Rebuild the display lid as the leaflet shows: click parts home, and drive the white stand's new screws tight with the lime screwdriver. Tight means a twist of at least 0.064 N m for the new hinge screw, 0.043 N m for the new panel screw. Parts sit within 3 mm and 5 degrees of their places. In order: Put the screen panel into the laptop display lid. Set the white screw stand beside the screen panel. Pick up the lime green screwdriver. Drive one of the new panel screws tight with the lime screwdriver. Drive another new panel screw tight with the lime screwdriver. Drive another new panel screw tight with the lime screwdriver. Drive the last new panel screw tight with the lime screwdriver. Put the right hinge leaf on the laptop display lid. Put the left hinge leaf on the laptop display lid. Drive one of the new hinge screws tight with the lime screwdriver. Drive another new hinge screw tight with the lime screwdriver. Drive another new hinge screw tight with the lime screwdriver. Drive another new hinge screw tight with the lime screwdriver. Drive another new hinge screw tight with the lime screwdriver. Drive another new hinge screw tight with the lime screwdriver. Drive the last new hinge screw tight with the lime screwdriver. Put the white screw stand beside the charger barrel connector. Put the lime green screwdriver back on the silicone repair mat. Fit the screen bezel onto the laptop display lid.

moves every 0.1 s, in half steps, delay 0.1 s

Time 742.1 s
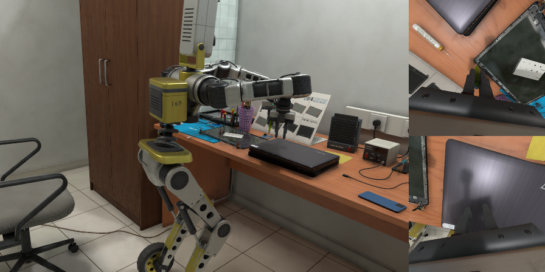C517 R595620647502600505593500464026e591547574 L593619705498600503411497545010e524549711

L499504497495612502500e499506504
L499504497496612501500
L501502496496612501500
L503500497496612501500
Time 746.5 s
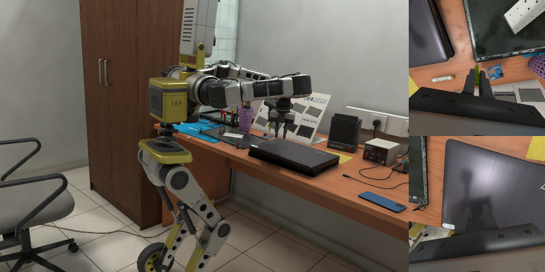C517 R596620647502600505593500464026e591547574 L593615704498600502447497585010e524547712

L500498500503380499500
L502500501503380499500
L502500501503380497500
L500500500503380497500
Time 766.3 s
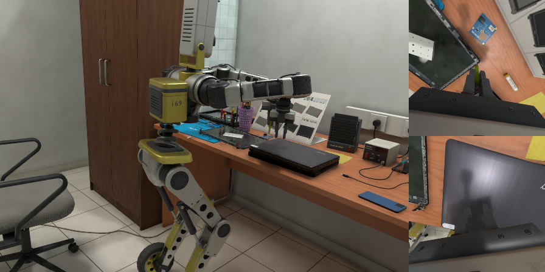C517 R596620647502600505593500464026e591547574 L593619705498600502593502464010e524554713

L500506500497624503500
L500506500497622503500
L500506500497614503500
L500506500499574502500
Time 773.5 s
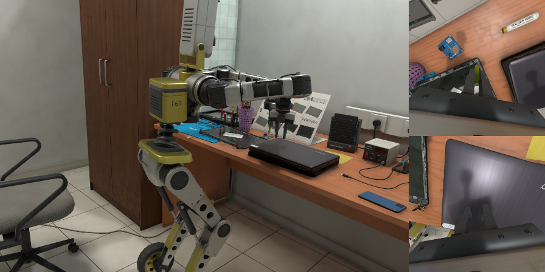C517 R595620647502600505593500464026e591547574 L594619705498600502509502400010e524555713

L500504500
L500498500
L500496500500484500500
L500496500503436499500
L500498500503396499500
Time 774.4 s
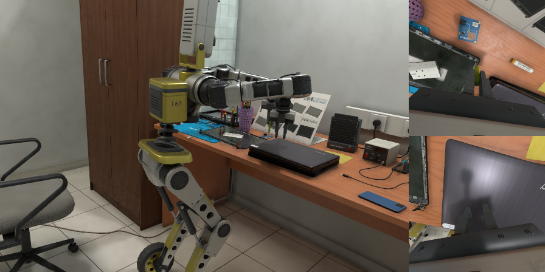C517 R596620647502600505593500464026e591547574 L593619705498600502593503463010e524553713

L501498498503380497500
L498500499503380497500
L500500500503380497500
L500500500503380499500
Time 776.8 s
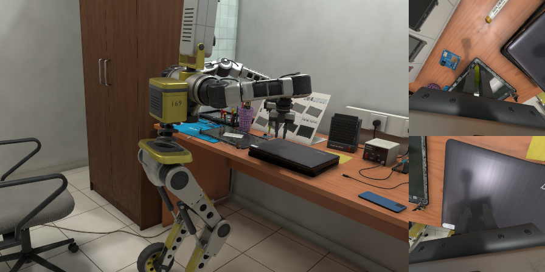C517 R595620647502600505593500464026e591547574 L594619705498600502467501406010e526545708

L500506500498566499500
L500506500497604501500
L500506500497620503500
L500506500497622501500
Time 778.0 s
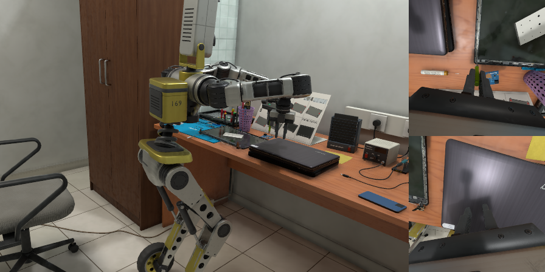C517 R595620647502600505593500464026e591547574 L593619704498600502465497594010e524550712

L499506502497624503500e502504501
L499506502497622503500
L500506500497622503500
L500506500497624503500
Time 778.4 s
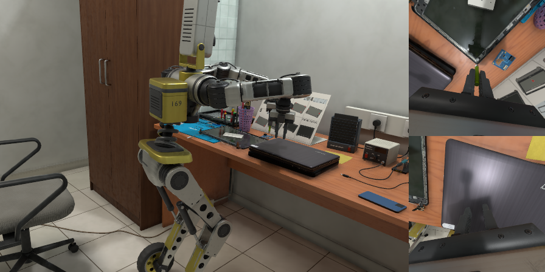C517 R595620647502600505593500464026e591547574 L593619705498600502552499586010e524551713

L499506502497624503500
L499506502497622503500
L499506502497622503500
L500506500497624503500
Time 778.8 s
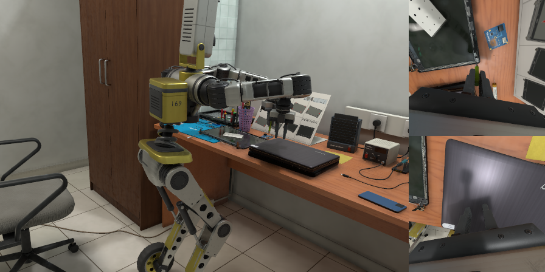C517 R595620647502600505593500464026e591547574 L593619705498600502599501513010e524553713

L500506500497624503500
L500506500497622503500
L500506500497622503500
L500506500497624503500
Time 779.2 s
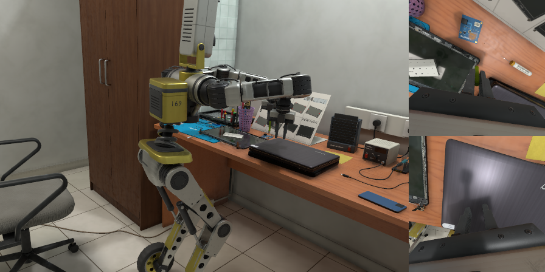C517 R595620647502600505593500464026e591547574 L594619705498600502572502430010e524555714

L500506500497624503500
L500506500497604501500
L500506500499558502500
hold
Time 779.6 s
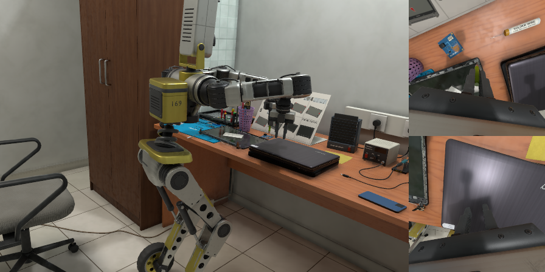C517 R595620647502600505593500464026e591547574 L594619705498600501510502401010e524556714

hold
L500506500500502500500
hold
L500500500500492500500
L500496500500478500500
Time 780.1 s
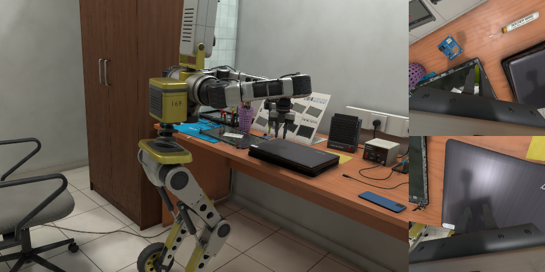C517 R596620647502600505593500464026e591547574 L594619705498600502512502401010e524556713

L500494500501450498500e500486500
L500496500503422499500
L497500501503400499500
L497500501503386499500
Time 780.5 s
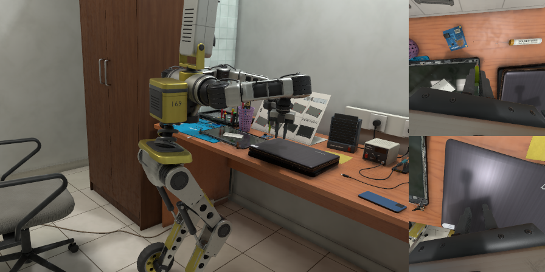C517 R596620647502600505593500464026e591547574 L593619705498600502561503421010e524554713

L499498502503380497500
L500500500503380497500
L500500500501380496500
L500500500501380498500
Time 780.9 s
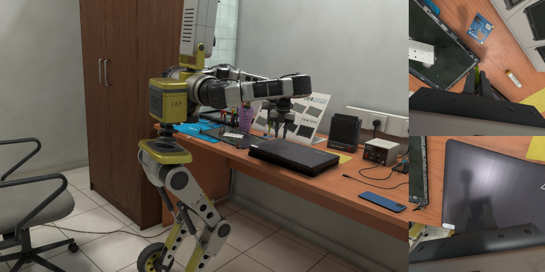C517 R596620647502600505593500464026e591547574 L593619705498600502600501509010e524553714

L498500499503380499500
L499500497503380499500
L501500498503378497500
L500500500503378497500e501486496
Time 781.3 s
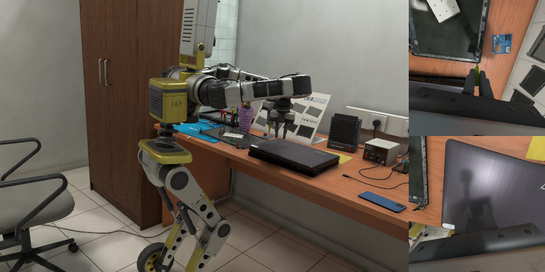C517 R596620647502600505593500464026e591547574 L593619705498600502564500577010e524552713

L500500500503380499500
L501500498503380499500
L500500500503380499500
L500498500503380497500
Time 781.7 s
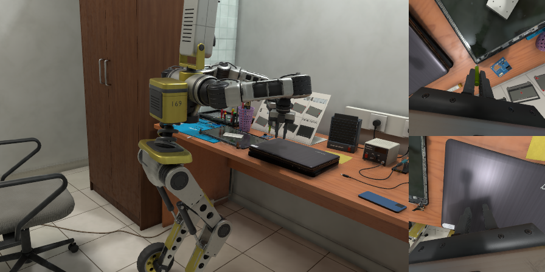C517 R596620647502600505593500464026e591547574 L593619705498600502480498598010e524550712

L500500500503378497500
L501500498503378497500
L501500498503380499500
L500500500503380499500
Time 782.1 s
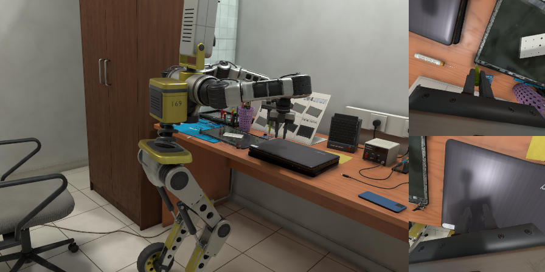C517 R596620647502600505593500464026e591547574 L593619704498600502411497545010e524548711

L502500501503380499500e502488490
L502500501503380497500
L502500501503380497500
L500500500501380498500
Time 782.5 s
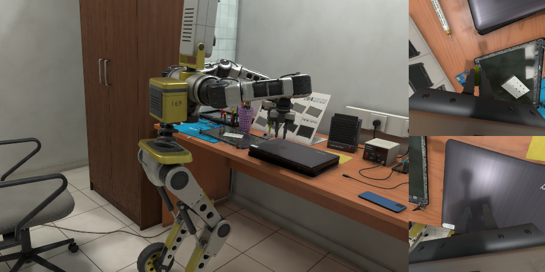C517 R596620647502600505593500464026e591547574 L594619704498600502409499458010e525546710

L500500500501380498500
L499502502503384499500
L500504500503424499500
L500506500500470500500
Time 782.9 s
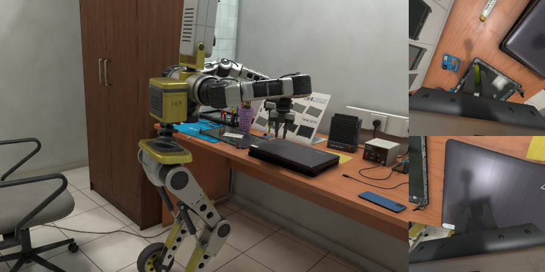C517 R596620647502600505593500464026e591547574 L594619705498600502464501407010e525545709

hold
L499506502500506500500
L500506500500546500500
L500506500499592502500
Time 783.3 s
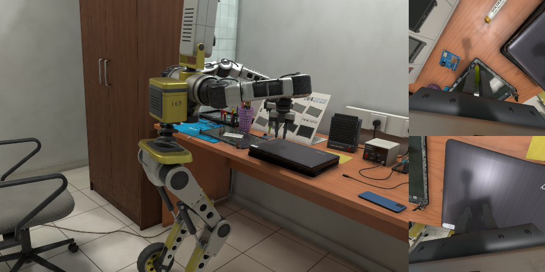C517 R595620647502600505593500464026e591547574 L594620705498600502454501411010e525546709

L500506500497616501500
L499506502497622501500
L500506500497624501500
L498506499497624501500
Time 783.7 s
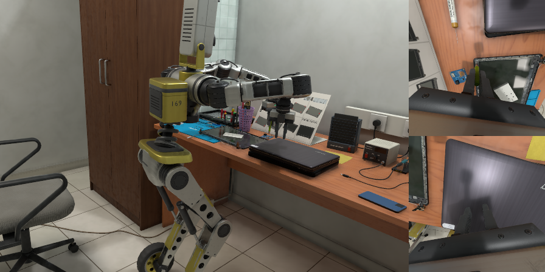C517 R595620647502600505593500464026e591547574 L594620704498600502402498478010e525548710

L500506500497622501500e499504504
L500506500497622501500
L500506500497624501500
L500506500497624501500
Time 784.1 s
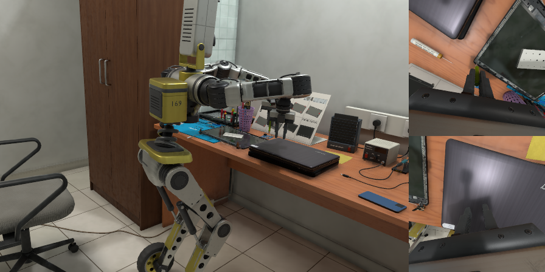C517 R595620647502600505593500464026e591547574 L593620704498600502422497563010e524549711

L500506500497622503500
L500506500497622503500
L499506502495624502500
L499506502496624501500
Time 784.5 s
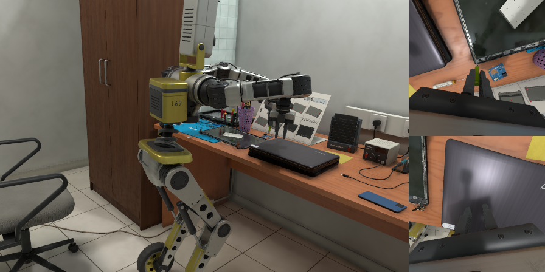C517 R595620647502600505593500464026e591547574 L593620705498600502501498600010e524551712

L500506500497622501500
L500506500497622503500
L500506500497622503500
L499506502497622503500
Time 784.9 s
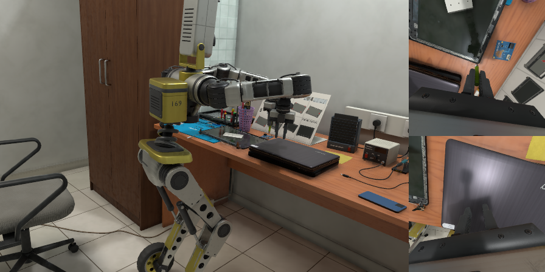C517 R596620647502600505593500464026e591547574 L593620705498600502579500562010e524553713

L499506502497624503500
L499506502497624503500e500504500
L500506500497622503500
L500506500497622503500
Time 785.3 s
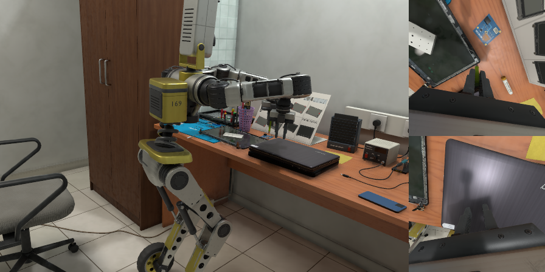C517 R595620647502600505593500464026e591547574 L593620705498600501597502476010e524554713

L500506500497622501500
L500506500497622501500
L500506500499622502500
L500506500499616504500
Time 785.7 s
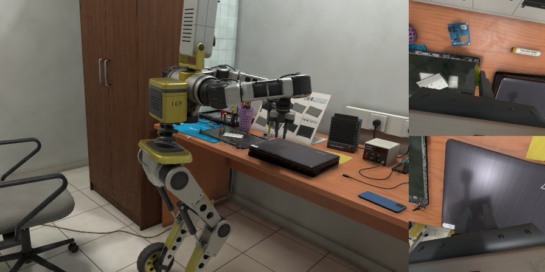C517 R595620647502600505593500464026e591547574 L593620705499600502541502409010e524555714

L500506500499576502500
L500506500499530502500
hold
hold
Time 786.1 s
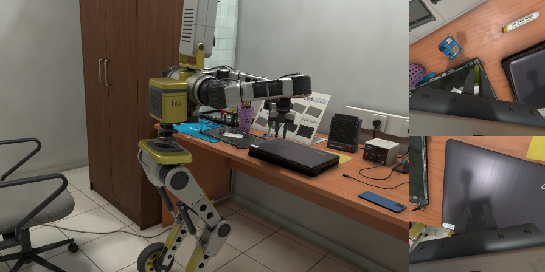C517 R595620647502600505593500464026e591547574 L594620705498600502509502400010e524556714

L500506500
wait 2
L500500500
L500496500500494500500
L500494500501454498500
L500494500503408499500
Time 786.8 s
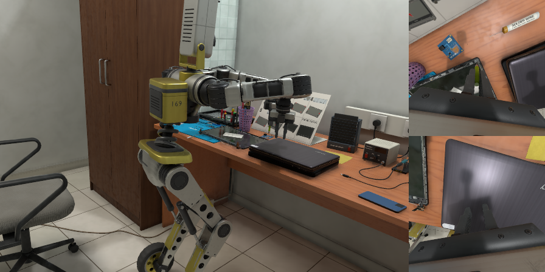C517 R596620647502600505593500464026e591547574 L593619705498600502522502403010e524555714

L500498500503386499500e501490496
L500500500503380497500
L500500500503380497500
L499500502501380496500
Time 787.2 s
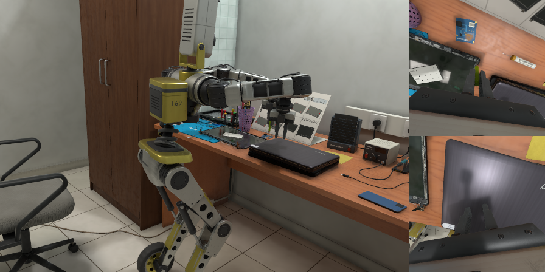C517 R596620647502600505593500464026e591547574 L593619705498600502589503454010e524554713

L500498500501380496500
L500498500503378499500
L500500500503378499500
L498500499503380497500e503488499
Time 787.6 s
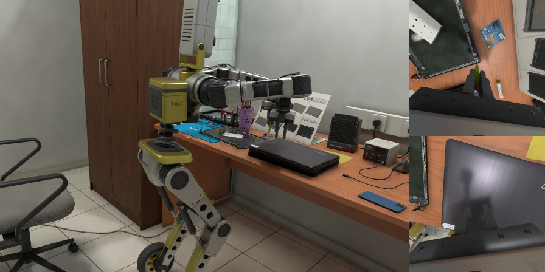C517 R596620647502600505593500464026e591547574 L593619705498600502591501542010e524553713

L498500499503380497500
L501502498503386499500
L501506498501424498500
L500508500
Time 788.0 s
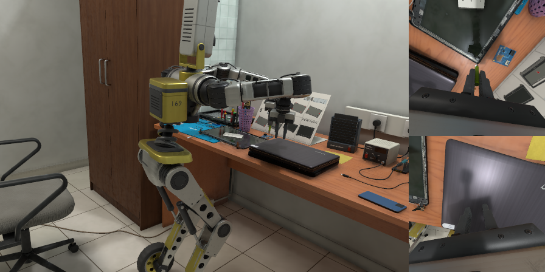C517 R596620647502600505593500464026e591547574 L593619704498600502537499593010e524551713

L499506502500494500500
L499506502500506500500
L499506502499546502500
L499506502499592502500
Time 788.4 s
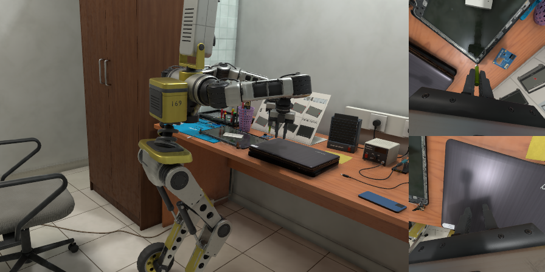C517 R595620647502600505593500464026e591547574 L593620705498600501547500588010e524552713

L500506500499616502500
L500506500497622503500
L500506500497622503500
L500506500497622503500
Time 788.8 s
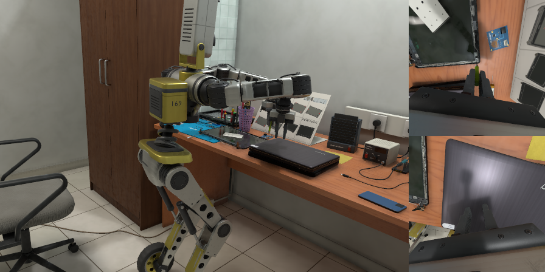C517 R595620647502600505593500464026e591547574 L593620705498600502598501521010e524553714

L500506500499622504500
L500506500499622504500e501500496
L500506500497622501500
L500506500497622503500
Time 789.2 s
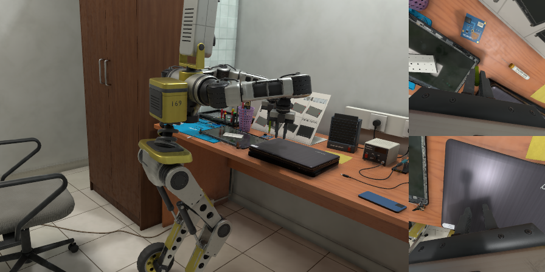C517 R595620647502600506593500464026e591547574 L593620705498600502577502436010e524554714

L500506500497622503500
L500506500497616503500
L500506500499576502500
L500506500500530500500
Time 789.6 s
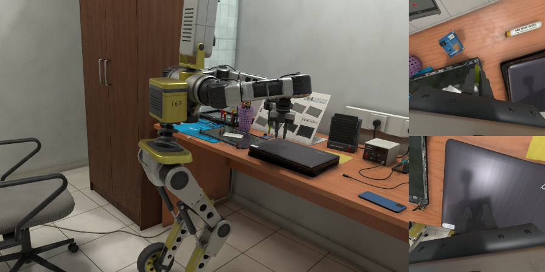C517 R595620647502600505593500464026e591547574 L594620705498600502512502401010e524555714

hold
hold
L502500501500510500500
L502496501
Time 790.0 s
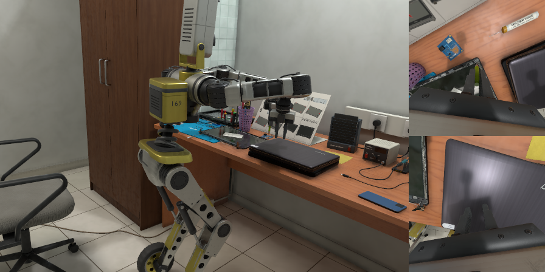C517 R595620647502600505593500464026e591547574 L594620705498600502506502400010e524555714

L502494501500464500500
L500494500503410499500
L500498500503384499500
L500500500503380497500
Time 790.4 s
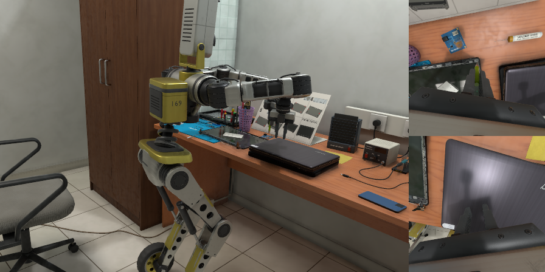C517 R596620647502600505593500464026e591547574 L594619705498600502555503417010e524555713

L500500500503378497500
L500498500501378496500e500488500
L500498500501380498500
L498498499503380499500
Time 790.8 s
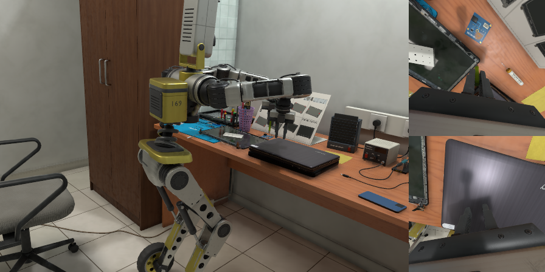C517 R596620647502600505593500464026e591547574 L594619705498600502600502492010e524553713

L498500499503380499500
L500500500503380497500
L500502500503380497500
L500502500503388497500
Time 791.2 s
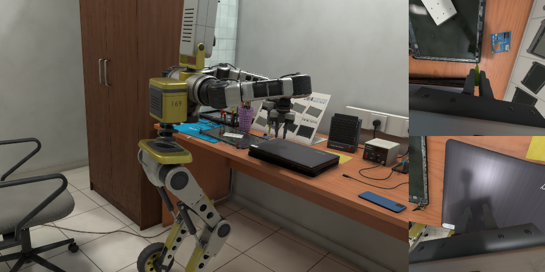C517 R596620647502600505593500464026e591547574 L593619705498600502569500573010e524552713

L500504500501428498500
L500508500
L500508500500496500500
L500506500500508500500
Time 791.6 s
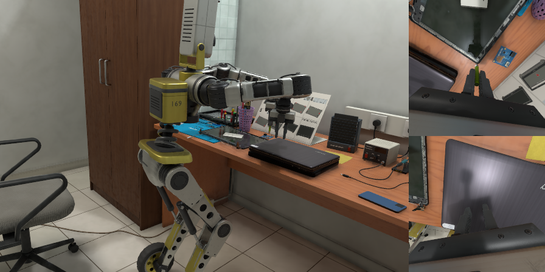C517 R595620647502600505593500464026e591547574 L593620705498600501542499591010e524552713

L499506502499550502500
L499506502499596502500
L499506502497618501500
L500506500497622503500
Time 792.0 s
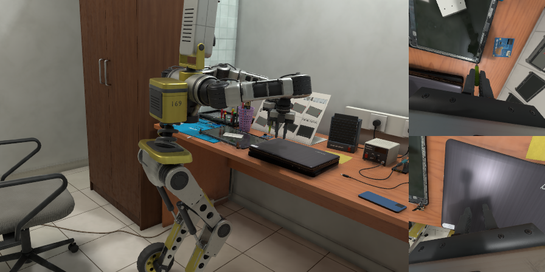C517 R595620647502600505593500464026e591547574 L593620705499600502585500552010e524553714

L500506500499622504500e503504497
L500506500499622504500
L500506500497622503500
L500506500497622503500
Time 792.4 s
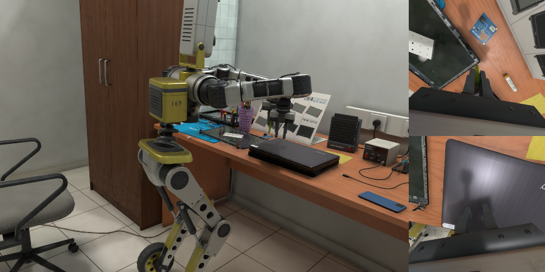C517 R595620647502600505593500464026e591547574 L593620705498600502594503466010e524554713

L502506501497622501500
L502506501497622501500
L500506500497620503500
L500506500499612504500
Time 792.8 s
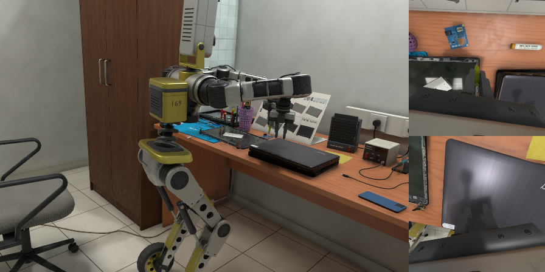C517 R595620647502600505593500464026e591547574 L594620705498600501532502405010e524555714

L500506500499572502500
L500506500500528500500
hold
hold
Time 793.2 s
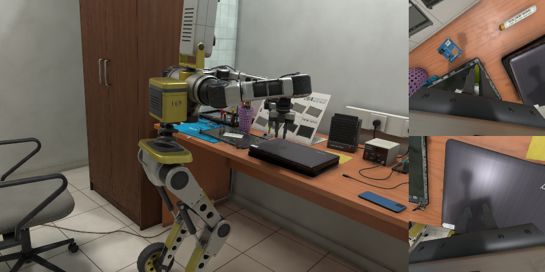C517 R595620647502600505593500464026e591547574 L594620705498600502500502400010e524556714

L502498501500490500500
L502492501500480500500
L500490500500484500500
hold
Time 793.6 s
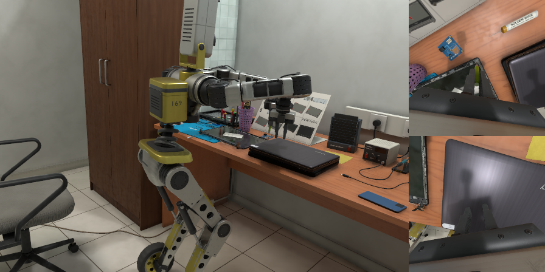C517 R596620647502600505593500464026e591547574 L594619705498600502509502400010e524555713

hold
hold
L500494500500498500500
L498488499500496500500
L489480502501484498500
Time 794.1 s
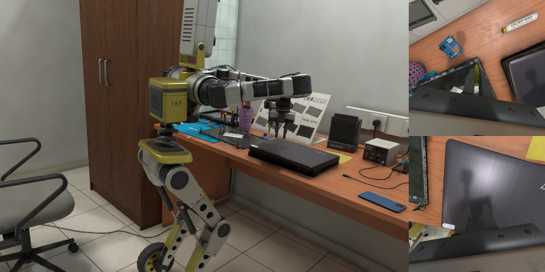C517 R596620647502600505593500464026e591547574 L594617705498600502511502401010e524554714

L475476506501466498500e482470527
L456476510500442500500e466466541
L440480512502420501500
L428486516503404499500
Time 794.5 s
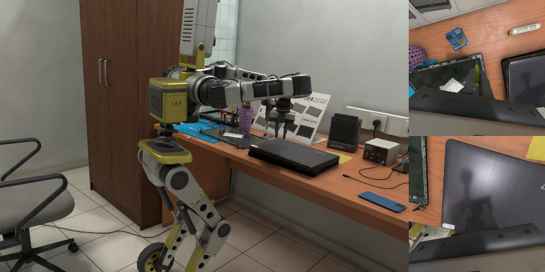C517 R596620647502600505593500464026e591547574 L587613706498600502542502409010e516548722

L419492517503394499500
L417496517501388498500
L415498516501386498500
L415498518503386499500e430478541
